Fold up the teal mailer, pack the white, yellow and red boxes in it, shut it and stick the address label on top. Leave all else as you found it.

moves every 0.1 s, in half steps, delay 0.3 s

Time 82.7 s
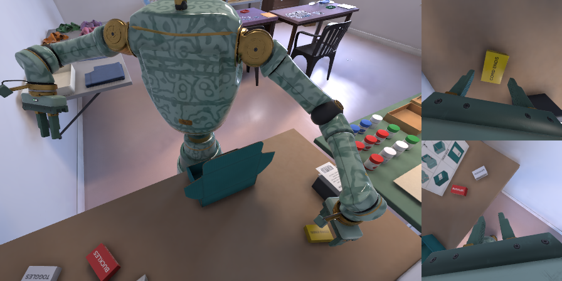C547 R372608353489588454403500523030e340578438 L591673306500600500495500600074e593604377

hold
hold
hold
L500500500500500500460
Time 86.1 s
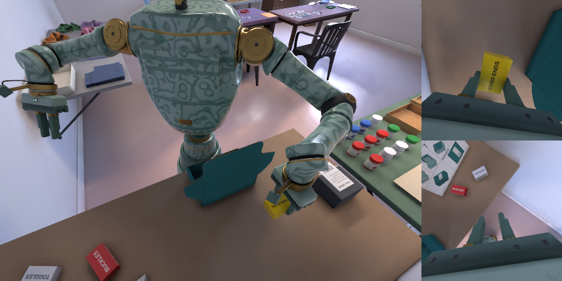C547 R372608353489588454403500523030e340578438 L550640314500600500458500591048e595593371

B490492543
B488490553
B486489561
B484488568
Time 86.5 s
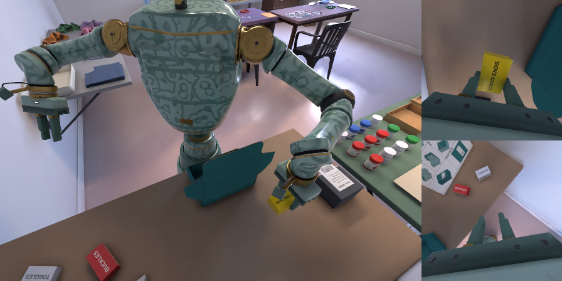C547 R376608350492588453402500518030e340578433 L555640320500600500454500589048e598593379

B482486575
B482486577
B482486577
B483486575
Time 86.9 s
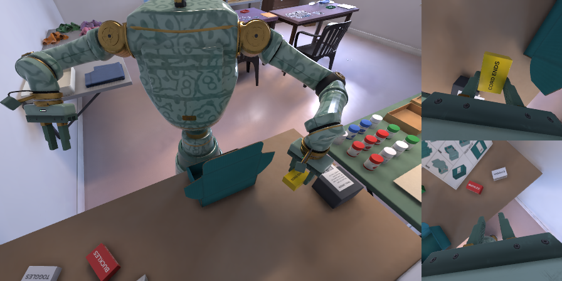C547 R389608339500588453400500501030e339578415 L571640342500600500439500579048e603593407

B484487570
B485488564
B486490556
B489492546
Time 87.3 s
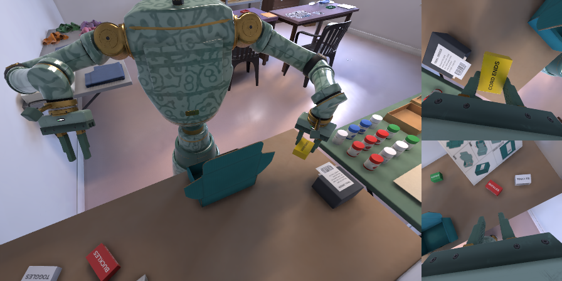C547 R409608330511588454403500478030e343578392 L586640374500600500422500563048e602593445

B492494535
B495496522
hold
hold
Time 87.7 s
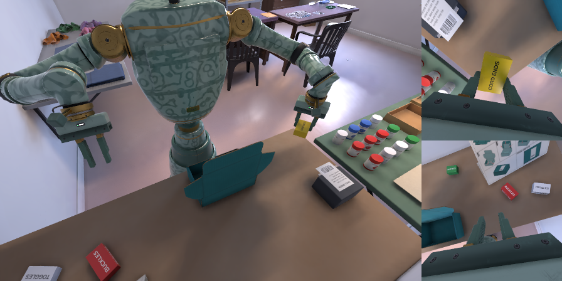C547 R425608327519588456408500462030e349578377 L592640400500600500413501549048e595593472

hold
hold
hold
L480502492500494500500
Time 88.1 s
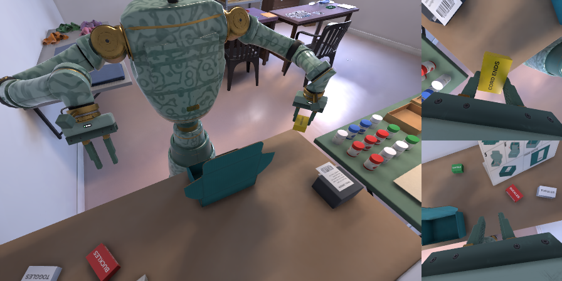C547 R429608326520588457409500458030e351578373 L592640405501600500411500545048e593593478

L457508479500486500500
L434512467500480500500
L418514459498476499500
L412516456498474499500
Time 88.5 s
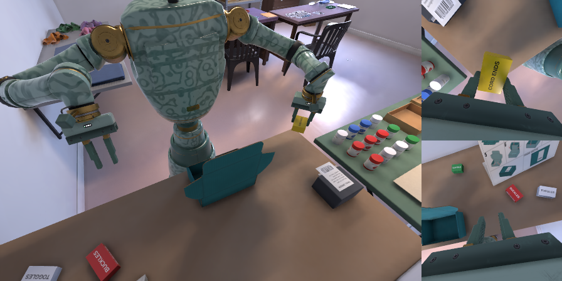C547 R429608326520588457409500458030e351578373 L589640404500600500409500542048e593593477

L411514455499474502500e479532437
L411514455499474502500
L411516455499474502500
L411516455497474501500
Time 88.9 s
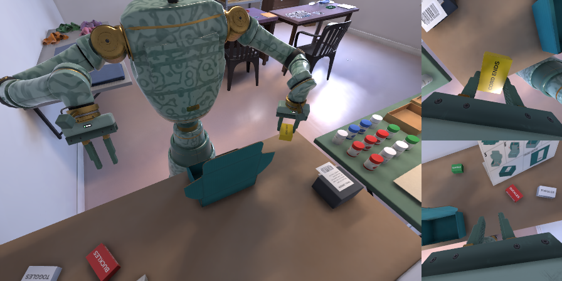C547 R429608326520588457409500458030e351578373 L572643395501600500403501525048e591598467

L412516456498474499500e464524431
L411516455500472500500e458524430
L411514455499472502500e455520431
L411514455497474501500e451516434
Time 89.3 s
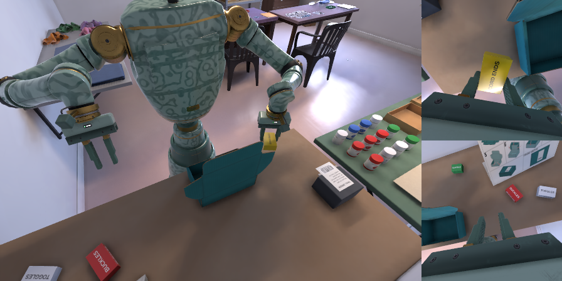C547 R429608326520588457409500458030e351578373 L552647386501600500400501506048e585604453

L411514455497474501500e446516435
L411514455497474501500e442514438
L410516457499474502500e437512440
L410516457499474502500e433510442
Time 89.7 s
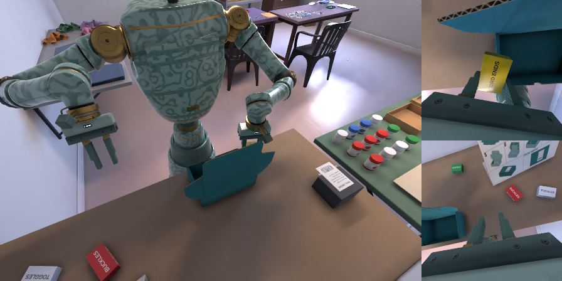C547 R429608326520588457409500458030e351578373 L533650377500600501401501486048e575608437

L414514457497474501500e430508448
L428512464498478499500e438506458
L446508474498484499500
L471504487499490502500
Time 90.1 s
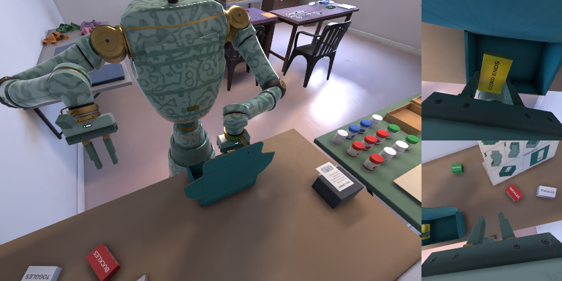C547 R429608326520588457409500458030e351578373 L514654367500600501406500467048e562610424

hold
hold
hold
hold
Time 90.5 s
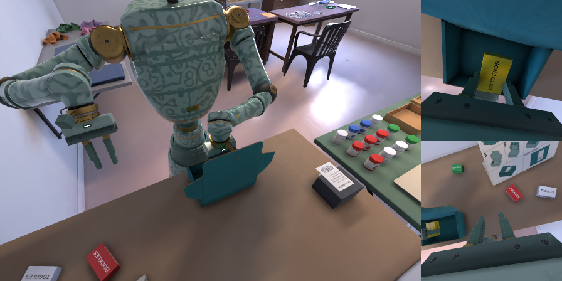C547 R429608326520588457409500458030e351578373 L504655363500600500410500457048e551611417

hold
hold
L501500503
hold
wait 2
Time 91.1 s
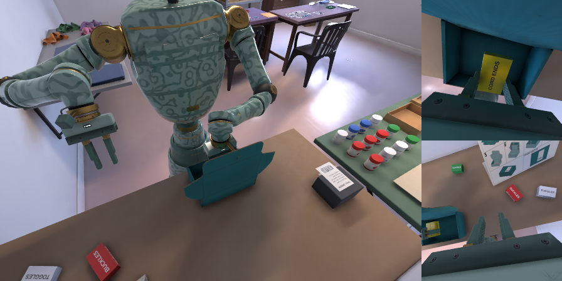C547 R429608326520588457409500458030e351578373 L504655363500600500410500457048e552611417

L505508491
L510522481
L513538475
L513550475498502499500
L509558482
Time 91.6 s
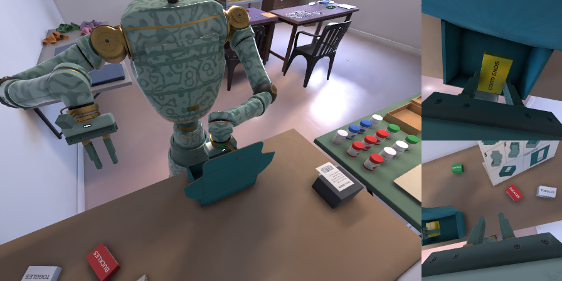C547 R429608326520588457409500458030e351578373 L505656362500600500410500457048e551611418

L506562494
L502566501
L499564502
L500546500500500500500
